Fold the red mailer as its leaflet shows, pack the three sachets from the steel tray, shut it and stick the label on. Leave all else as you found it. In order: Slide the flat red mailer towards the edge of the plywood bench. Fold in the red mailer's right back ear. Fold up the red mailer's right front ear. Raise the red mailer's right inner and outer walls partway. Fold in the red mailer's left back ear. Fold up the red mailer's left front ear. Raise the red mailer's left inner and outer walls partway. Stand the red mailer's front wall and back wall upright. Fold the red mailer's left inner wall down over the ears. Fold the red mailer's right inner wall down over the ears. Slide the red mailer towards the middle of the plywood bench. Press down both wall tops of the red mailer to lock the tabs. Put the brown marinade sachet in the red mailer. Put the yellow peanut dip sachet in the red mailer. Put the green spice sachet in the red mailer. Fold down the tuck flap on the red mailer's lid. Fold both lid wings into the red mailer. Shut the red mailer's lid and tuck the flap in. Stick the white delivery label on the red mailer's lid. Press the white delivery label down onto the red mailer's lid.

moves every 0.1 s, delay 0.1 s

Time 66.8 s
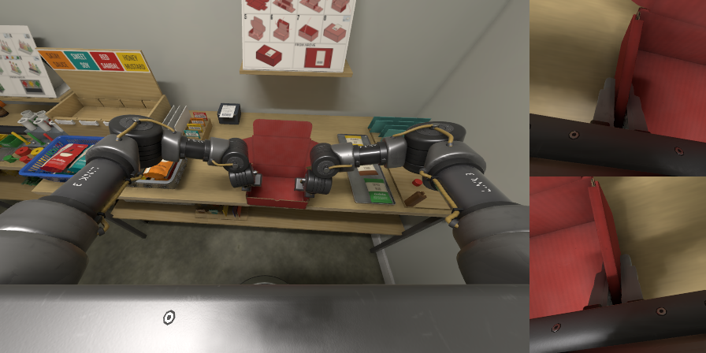C554 R544660353505589546599500490009e596572324 L486660360505588547599499490009e426571329 E500554

B504500498
B514500494
B528500488
B542499483
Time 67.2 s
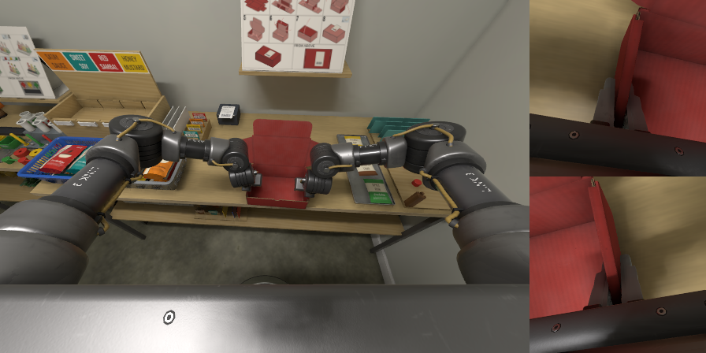C553 R544659354505588547599500490009e597572327 L486659361505588548599499490009e427571334 E500554

B552499478
B556499478
B554499478
R500498498 L501498497 B549499479
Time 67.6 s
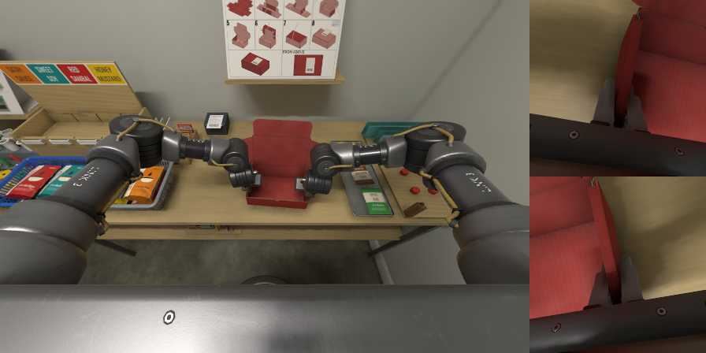C554 R544660352505589546599500490009e597571324 L486660359505588547599499490009e427571331 E500554

B540499483
L500498497 B527500489
B512500496
hold
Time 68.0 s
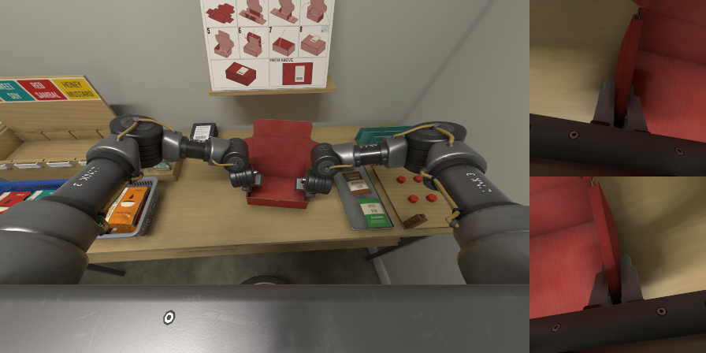C554 R544660352505589546599500490009e596571322 L486660359505588547600500490009e426571328 E500554

R498496496
hold
hold
hold
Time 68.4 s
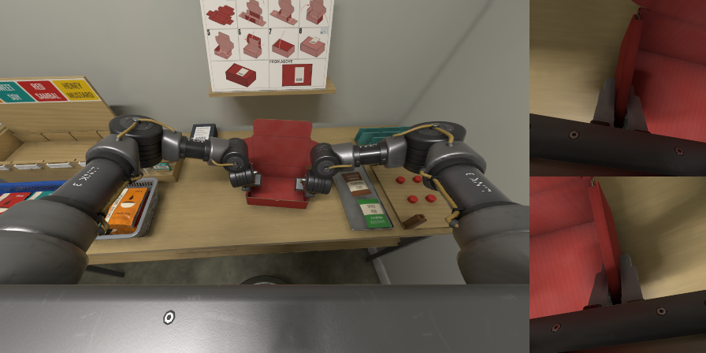C553 R544659353505588547599500490009e597572325 L486659360505588547599500490009e426571330 E500554

hold
hold
hold
R492499500500498500508 L492499497500498500508
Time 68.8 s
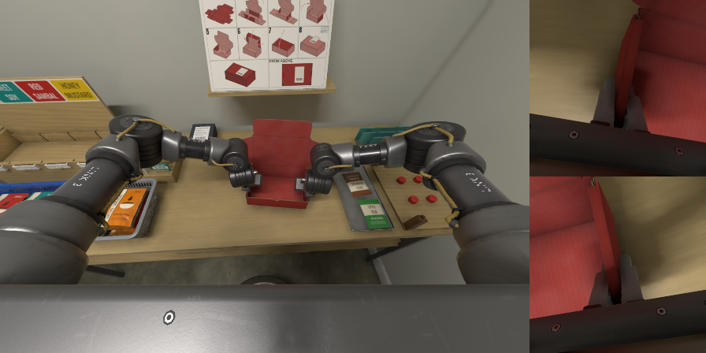C554 R544660353505589546599500490009e596572324 L486660360505588547599500490009e426571329 E500554

R483501503500497500500 L483501497500497500500
R472502506500495500500 L471502495500495500500
R466503506500493500500 L465503493500493500500
R470505505500494500500 L469505492500494500500
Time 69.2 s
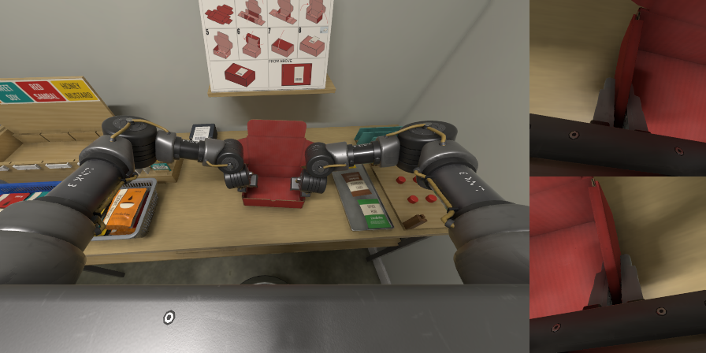C554 R536660354503589546600499495009e589573325 L478660358503588547600499495009e418571328 E500554

R479508503500496500500 L479507494500496500500
R491509501 L491508497
R498510501 L498508500
R501511500 L501511500
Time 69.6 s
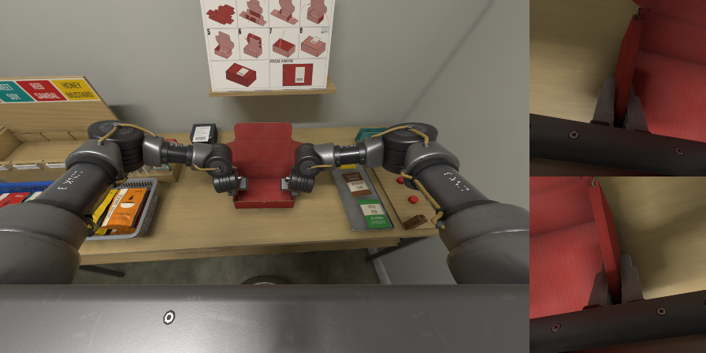C554 R529663356500588547600499500009e586575326 L471663357500588548600500501009e415573327 E500554

R501515500 L501517500
R501518500 L501519500
R501517501 L501518501
R501516501 L501517501
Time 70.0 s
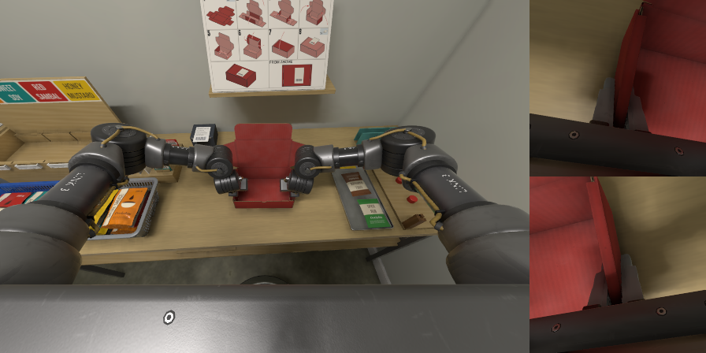C553 R529665357500589545600500500010e586576327 L471665358500589546600500501009e415575328 E500554

R501515502502500499510 L500515502502500500510
R503514502503500495500 L498514502502501504500
R506514503503500491500 L496513503503501508500
L496512503505501508500
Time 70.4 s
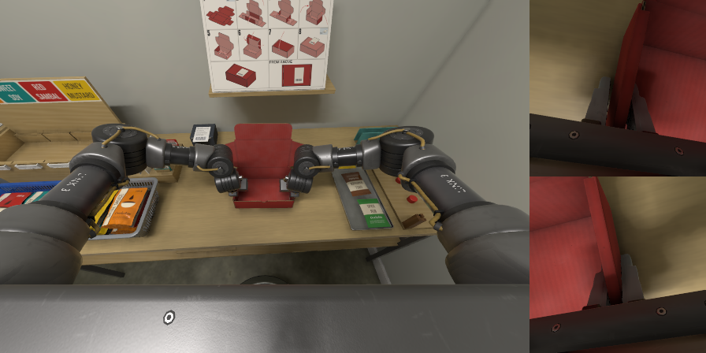C553 R530666356503590543600496501020e582576328 L470666357497590543600503500019e418575329 E500554

L497511504
R502511504505500498500
hold
R502511504
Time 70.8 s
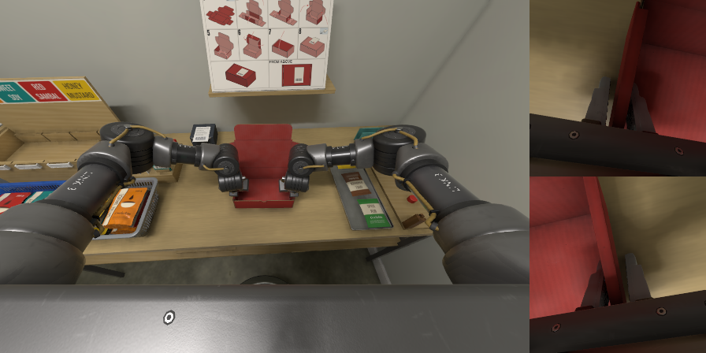C553 R530666356507590542600492501020e580576328 L470666357493590543600508500019e419575329 E500554

hold
R502511503505501499500
hold
hold
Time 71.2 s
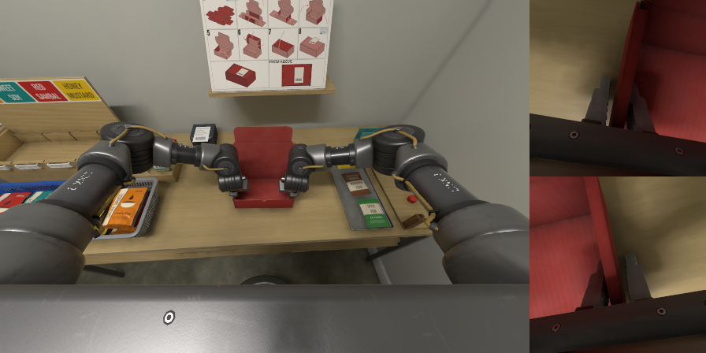C553 R530666356507590543600492501020e581576328 L470666357493590543600508500019e419575329 E500554

hold
R500502507505501504504 L501502507505499496504
R497490510505501508500 L503491510505499492500
R498472511e515481502 L503472511505500493500e485481502
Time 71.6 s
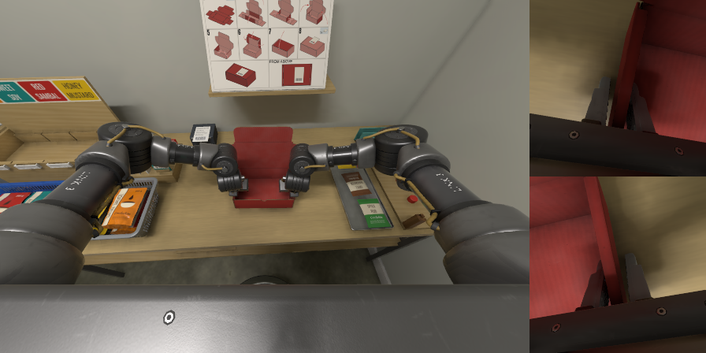C554 R530664356503590543600497500023e584575327 L470664357498590544600502501024e416574327 E500554

R498455505504500503500e506467507 L502456506504500497500e492469506
R499447500e497451510 L501447500e499462508
R502449498e493442510 L499449498502500500510e503453507
R507458497500500499500e499450505 L495457498500500500500e502450506
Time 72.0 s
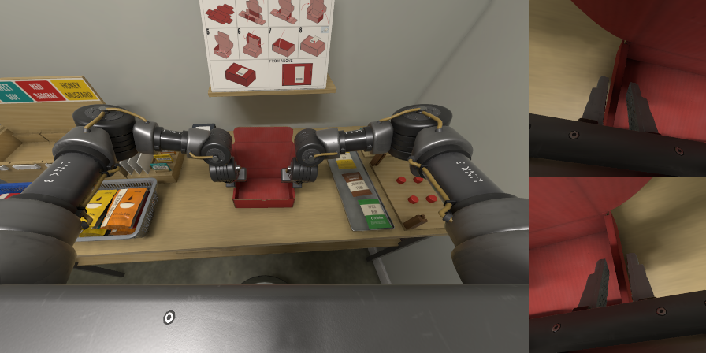C554 R529645358500588547600500500024e585558330 L471645359501588547600499500034e415559330 E500554

R516470494497499499500e510458500 L489468497497498498500e492457500
R535484489492498499500e532468492 L486472497489492490500e469468491
R553493484488497499500e553478484 L487471499481487481500e450481484
R563501483486496499500 L490472502476484475500e443498479
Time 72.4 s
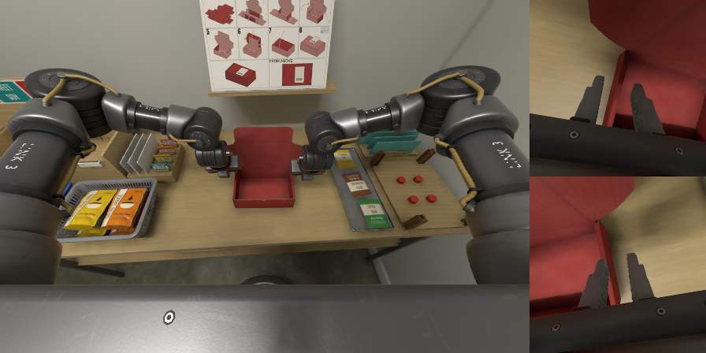C554 R542637353500592539600499503024e596545327 L466633357508593536599488510033e405545327 E500554

R566504487486495499540e566501471 L493476506474484473500e450506479
R566506498486495499540e558505470 L495481508474484473500
R565507509487496499540e547504472 L496482509474484473500
R564508517488497499540e533501478 L497483508474483474500
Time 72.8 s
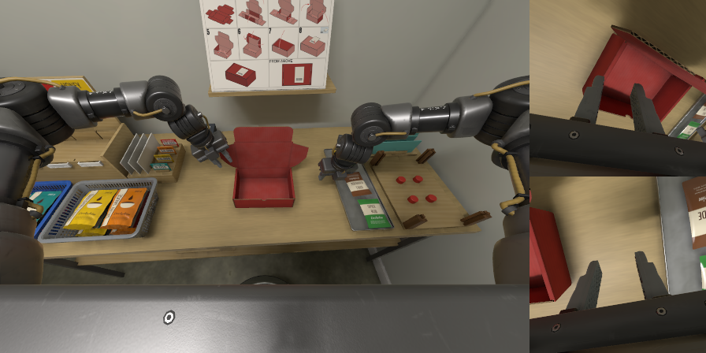C554 R568639352499598521600499509056e619545316 L464624360537592508584463540033e388548320 E500554

R562508520490497499540e522500484 L497482508475483474500
R562507521491497499535e514502489 L496482508475484474500
R560507522491497499500e506500496 L496480509475484473500
R559513521492497499500 L496479510474484473500
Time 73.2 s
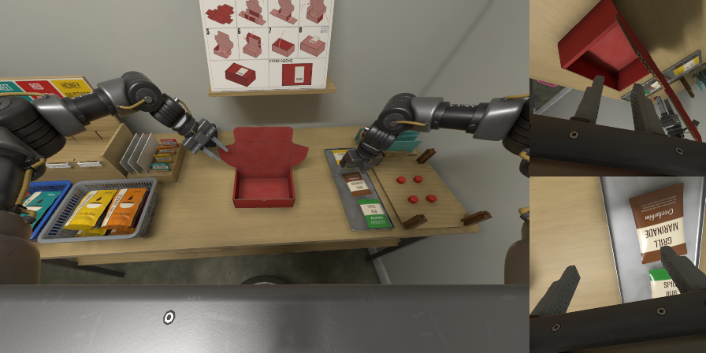C554 R592642360499600507599500513106e625546311 L462617363568573490556457571033e383555316 E500554

R552520519493497499500 L496480510474483474500
R533527512496498499500 L496479511475484474500
R514529505498499499500 L496479512475484474500
R502520501 L495478512475484474500
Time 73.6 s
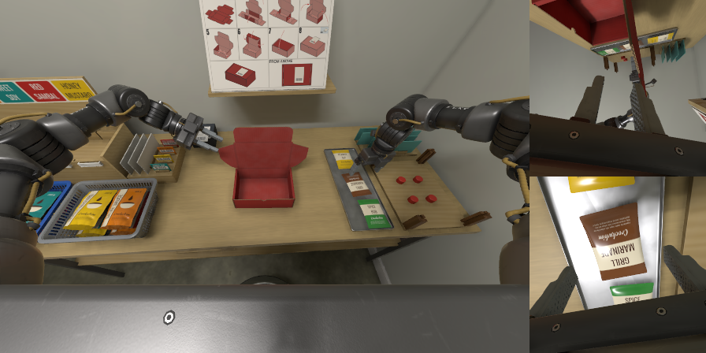C554 R607651365499600500599501516106e622551313 L461608368591540488524472593033e380566312 E500554

L494478512475484474500
L494482510479486479500
L496487508485490484500
L498493504492494491500
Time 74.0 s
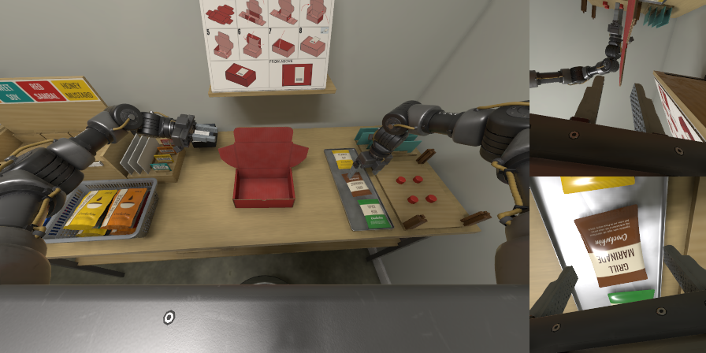C554 R607653365500600500599500516106e621553314 L458601372599511499501497600033e378579307 E500554

hold
hold
L501500500
hold
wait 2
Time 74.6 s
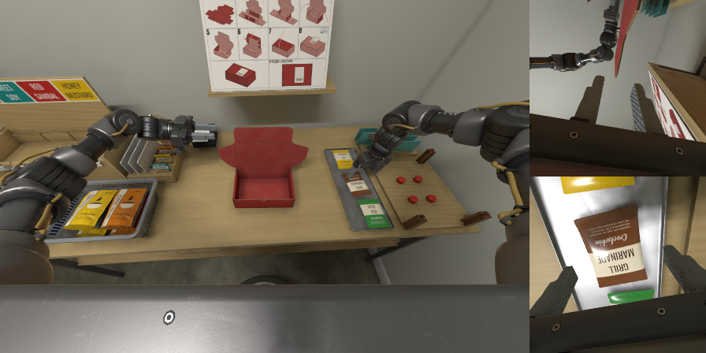C554 R607653365500600500599500516106e621553314 L458600373600507501499499600033e378581306 E500554

L500500499
R501500499 L500499498
hold
R500500499
L500500500
hold
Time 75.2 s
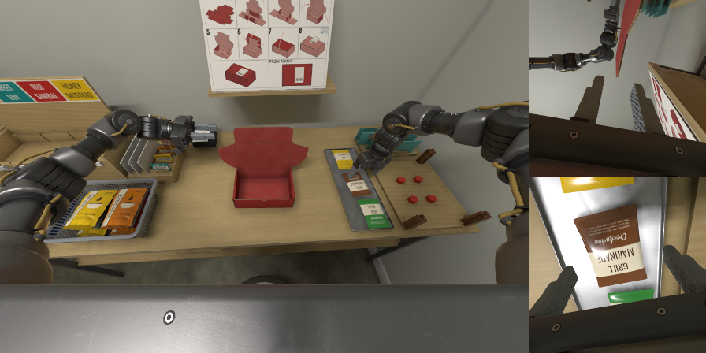C554 R607654365500600500599500516106e622553314 L458600372600507501499499600033e378582305 E500554

R500503499500500500496
R499509498
R499516496
R498521495
R498524495
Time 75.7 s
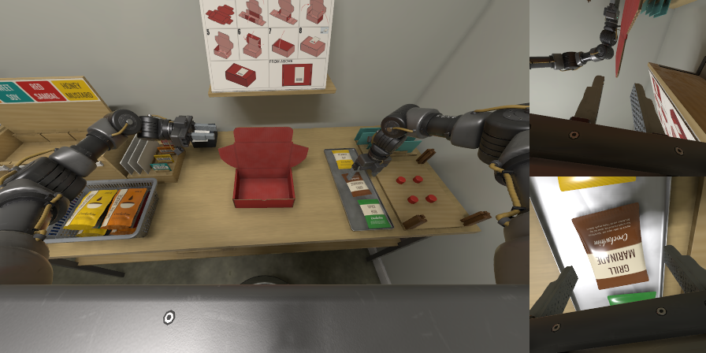C554 R607658364500600500599500516106e621556314 L458600372600507501499499600033e378582305 E500554

R498523497
R499518498
R500513499
R501508499
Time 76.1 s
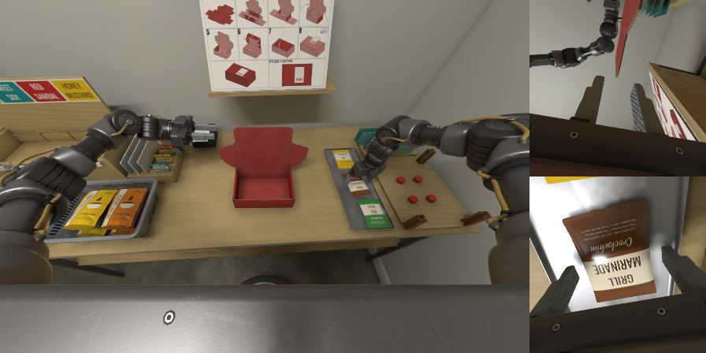C554 R606666362500600500599500516102e620561314 L458600372600507501499499600033e378582305 E500554

R500504500
R500501500
hold
R500500500500500500462
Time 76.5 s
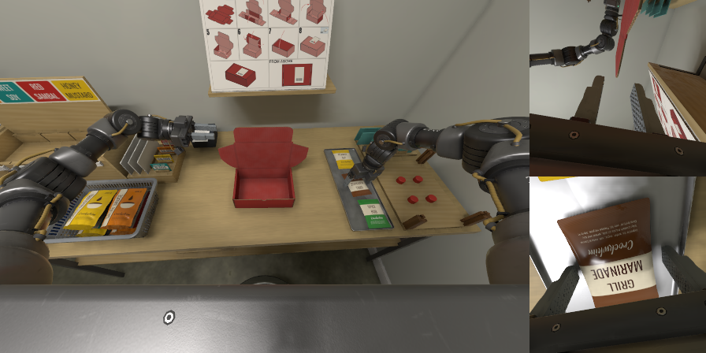C554 R606668362500600500599500516102e619562314 L458600372600507501499499600033e378582305 E500554

hold
hold
hold
hold
hold
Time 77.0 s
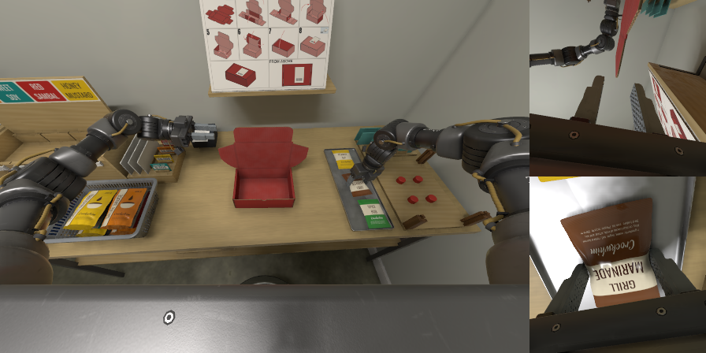C554 R606668362500600500599500516064e619562314 L458600372600507501499499600033e378582305 E500554

hold
hold
hold
hold
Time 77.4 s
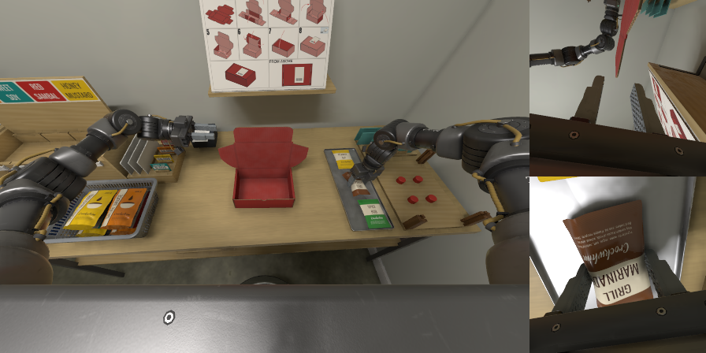C554 R606668362500600500599500516064e619562314 L458600372600507501499499600033e378582305 E500554

R500488500
R500474500
R499457499500498500500
R493447497500494500500
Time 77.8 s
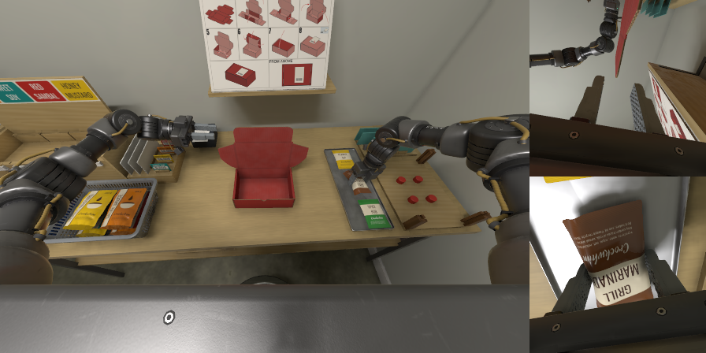C554 R606662362500600500599500516064e622556313 L458600372600507501499499600033e378582305 E500554

R477447492500489500500
R459457485500484500500e500468500
R443472479500478500500
R434485476500473499500
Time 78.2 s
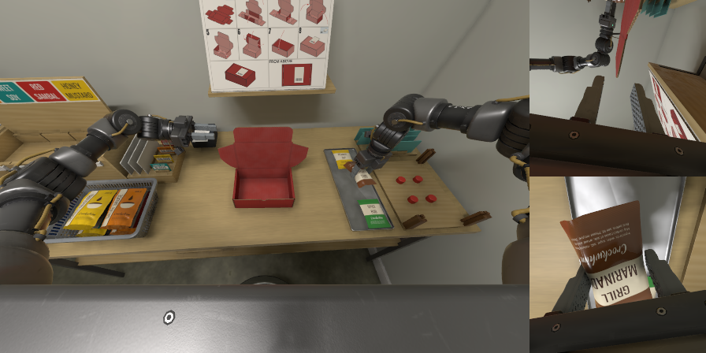C554 R595643359500600501594499533064e623544313 L458600372600507501499499600033e377582305 E500554

R428492476500470499500
R428495478500469499500
R427496481500468500500
R425496485501467500500e449494525
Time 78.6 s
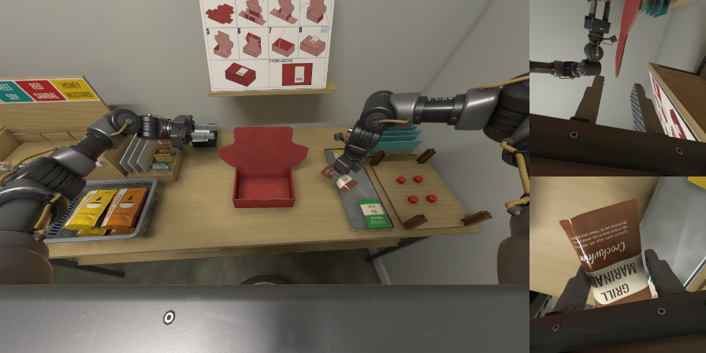C554 R567639350501600502573498568064e609541321 L458600372600507501499499600033e378581305 E500554

R425497490501468500500e441494524
R425497495501468499500
R425499499501468499500
R425500503501468500500
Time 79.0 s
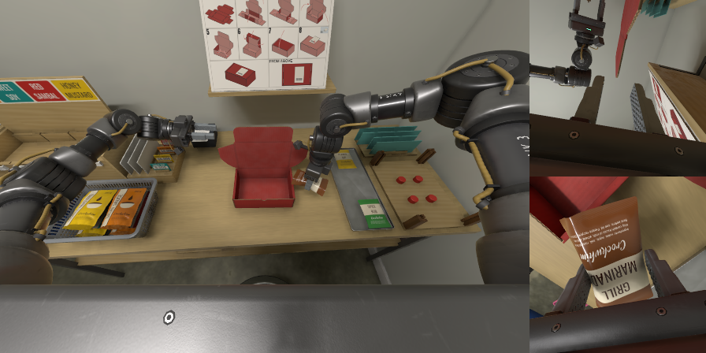C554 R538638347501600504536496593064e584540330 L458600372600507501499499600033e378581305 E500554

R426504506500472500500
R428507508500478500500
R441510508501487500500
R458510507
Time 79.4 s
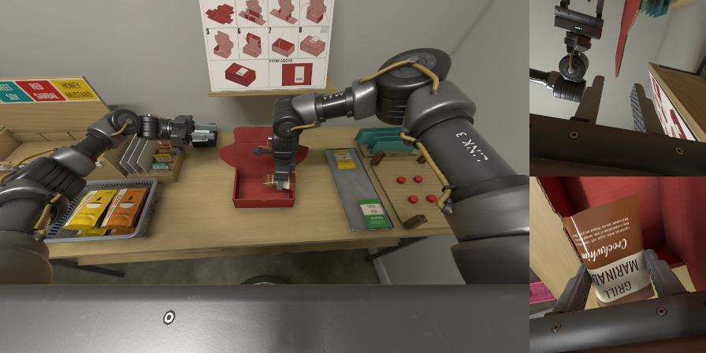C554 R508640349500600504502496600064e558543331 L458600372600507501499499600033e378582305 E500554

R478507505
hold
R501500501
R502500500500500500500
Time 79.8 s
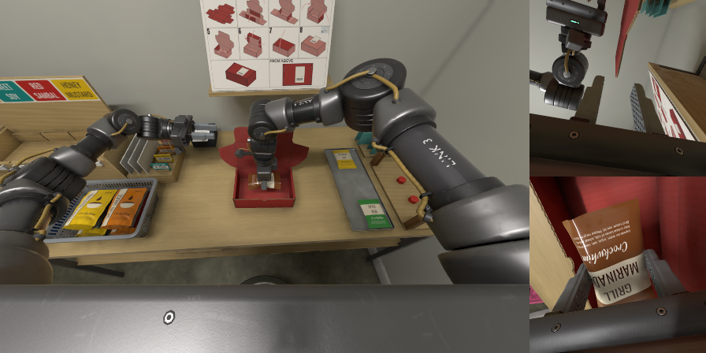C554 R500643351500600505500495600064e552545331 L458600372600507501499499600033e378581305 E500554

hold
hold
hold
hold
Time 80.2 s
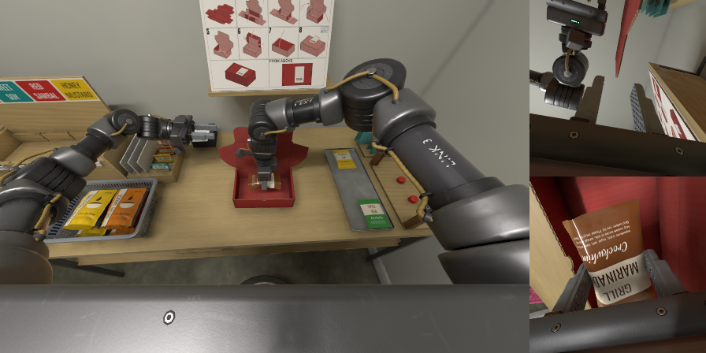C554 R500643351500600505499495600064e552545331 L458600372600507501499499600033e378582305 E500554

hold
hold
R500506501
R500513503
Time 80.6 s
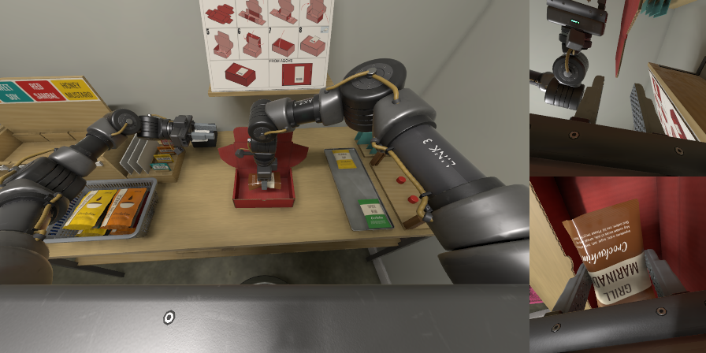C554 R500643351500600505499495600064e551545331 L458600372600507501499499600033e378581305 E500554

R500522504
R500527505
R500530504
R500529502
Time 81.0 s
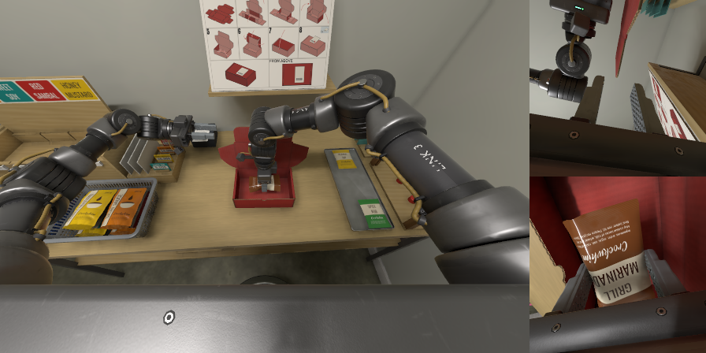C554 R500652352500600505500495600064e549553330 L458600372600507501499499600033e378581305 E500554

R500529500
R500527500
R500522500
R500516500500500501532
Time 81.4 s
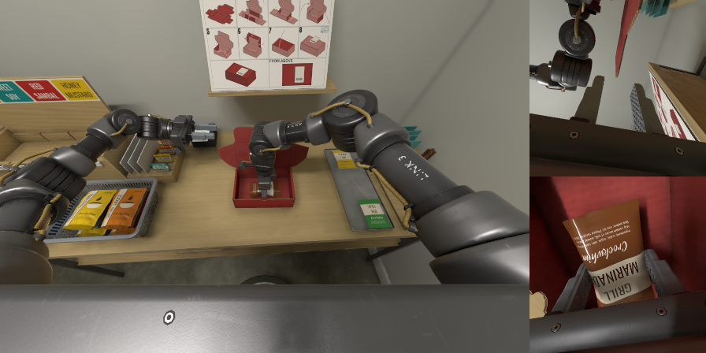C554 R500663353500600505499495600064e547561329 L458600372600507501499499600033e378582305 E500554

R500508500
hold
hold
hold
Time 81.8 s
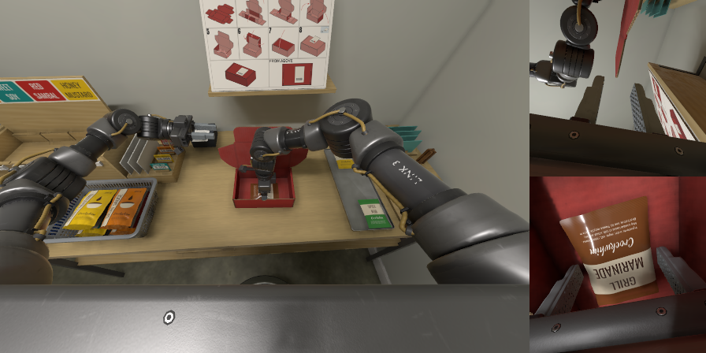C554 R500667353500600505500495600096e547562329 L458600372600507501499499600033e378581305 E500554

R500500500
hold
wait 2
R500489499
R501475498
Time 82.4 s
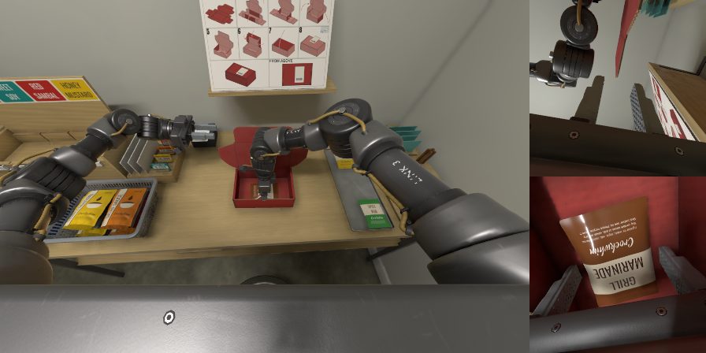C554 R500665353500600505499495600096e547562329 L458600372600507501499499600033e378582305 E500554

R505458497
R512447493e521456506
R526445489501503500500
R541451486501507501500
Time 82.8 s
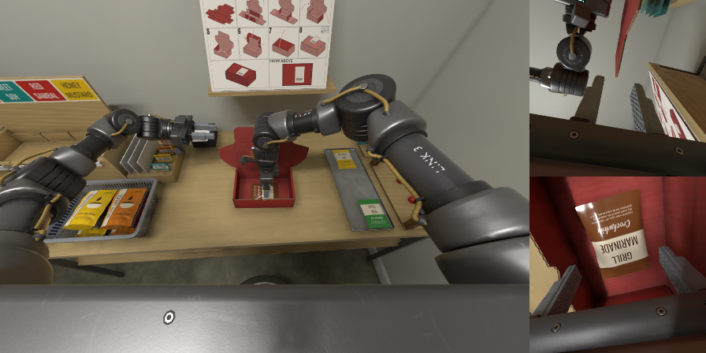C554 R505647350500600506501494600096e556547331 L458600372600507501499499600033e378582305 E500554

R557469488502512503500
R568486494503516505500
R574497497504519506500
R574499499504520506510
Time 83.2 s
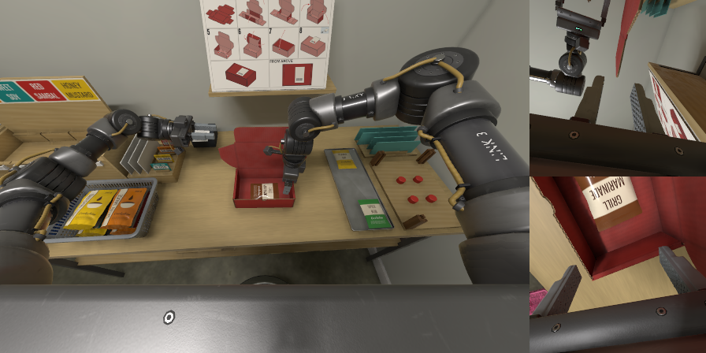C554 R530639347495599511521490597096e585541330 L458600372600507501499499600033e378582305 E500554

R572499500504522506500
R571500504505524507500e573502469
R570501513505526508500
R568501524506528508500
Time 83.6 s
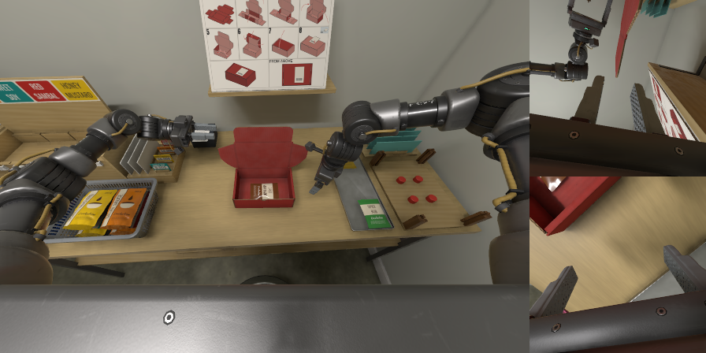C554 R558638349491598520552488585106e615542318 L458600372600507501499499600033e378582305 E500554

R562503537506528508500
R554504548506527507500
R547504556506528507500
R543504561506529508500
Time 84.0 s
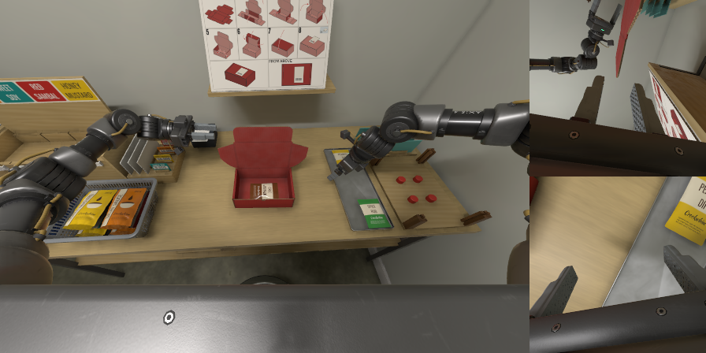C554 R580640367490594531581489558106e628547308 L458600372600508501499499600033e377582305 E500554

R541504563507529508500e495513504
R541506563507529508500e489515509
R538510561507528508500e483520513
R535516556507525507500e478524516
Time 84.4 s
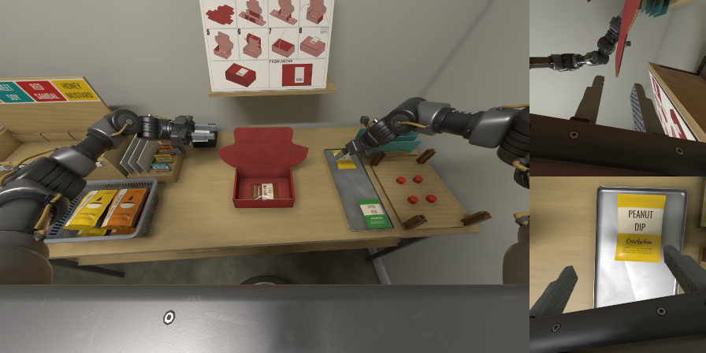C554 R597643391494590542598496521106e625553311 L458600372600507501499499600033e378582305 E500554

R522525537505516504500
R508529517503508502500
R499521504
R497508500
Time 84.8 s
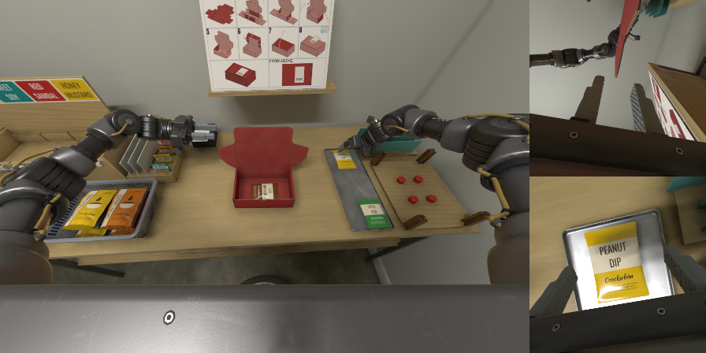C554 R604652400497588547600500505106e619561314 L458600372600507501499499600033e378582305 E500554

hold
hold
hold
hold
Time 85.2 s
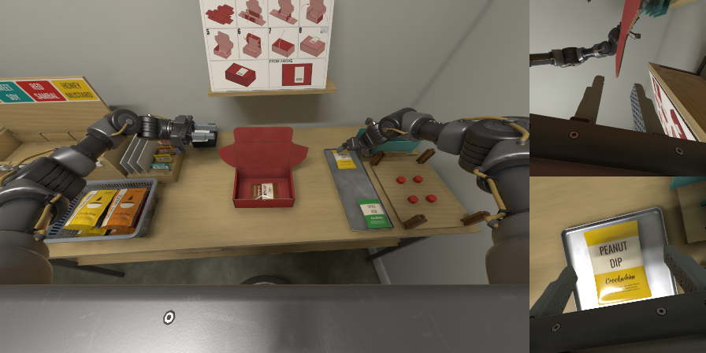C554 R603652400497588547600500505106e619562314 L458600372600507501499499600033e378582305 E500554

R499506500500500500496
R498512500
R497520500
R497523500
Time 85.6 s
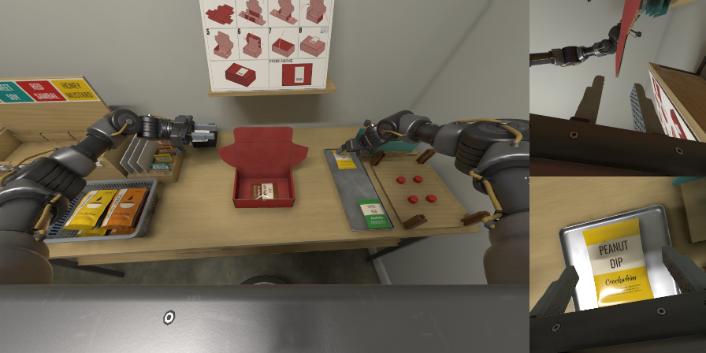C554 R603657401498588547600500505102e617565315 L458600372600507501499499600033e378582305 E500554

R497524500
R499521500
R500515500
R500511499
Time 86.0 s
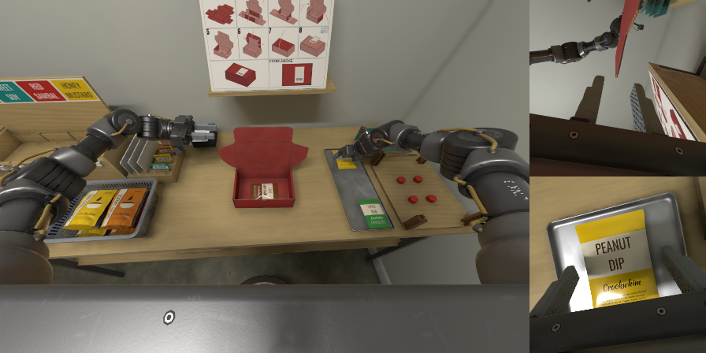C554 R602665400497588547600500505102e614570316 L458600372600507501499499600033e378582305 E500554

R500505500
hold
hold
R500500499500500500462
hold
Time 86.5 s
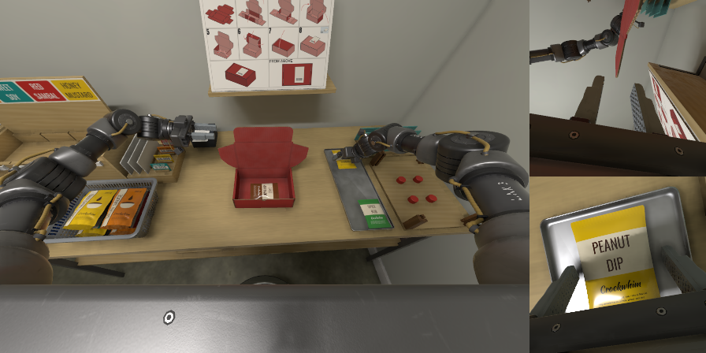C554 R602666401497588547600500505102e613571316 L458600372600507501499499600033e378582305 E500554

hold
hold
hold
hold
